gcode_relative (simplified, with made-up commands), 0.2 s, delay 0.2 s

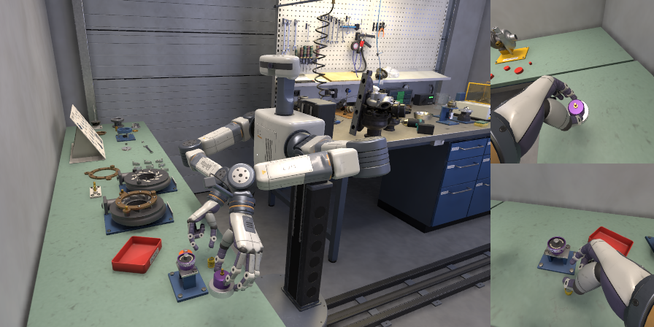R 492 280 907, 8 54 -84, 99 -16 0, 18, tips 15 24 124, 15 70 125, 6 43 73, -10 40 63, -21 39 58. L 533 552 1010, 48 4 -87, 13 -99 3, 41, tips 16 -22 125, 21 -68 126, 4 -88 125, -12 -89 122, -27 -88 109. Base. Camera 767 1129 1503, -41 -84 -35, -90 43 2

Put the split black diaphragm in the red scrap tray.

T1 G91 G1 X25.1 Y7.3 Z19.5 A-0.2 B0.1 C2.3 S17.8
T2 G91 G1 X0.0 Y0.0 Z0.0 A0.0 B0.0 C0.0 S26.5
